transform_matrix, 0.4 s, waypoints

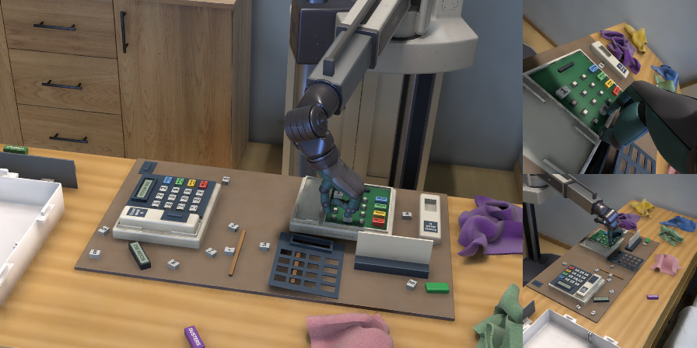R 630 -250 69, -3 -13 -99, 21 97 -14, 10, tips 15 27 122, 15 68 123, 6 36 87, -9 31 78, -18 32 70. Base. Camera 1940 -592 1025, -83 11 -54, 11 99 3
matrix: -0.977 0.211 -0.026 0.630 0.213 0.968 -0.135 -0.250 -0.003 -0.137 -0.991 0.069; gripper: 0.010; thumb: 0.015 0.027 0.122; index: 0.015 0.068 0.123; middle: 0.006 0.036 0.087; ring: -0.009 0.031 0.078; little: -0.018 0.032 0.070
base: 0.000 0.000 0.000

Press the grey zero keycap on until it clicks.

matrix: -0.977 0.211 -0.027 0.626 0.213 0.967 -0.137 -0.248 -0.003 -0.140 -0.990 0.075; thumb: 0.014 0.027 0.122; middle: 0.006 0.037 0.086; ring: -0.009 0.031 0.077; little: -0.018 0.033 0.070
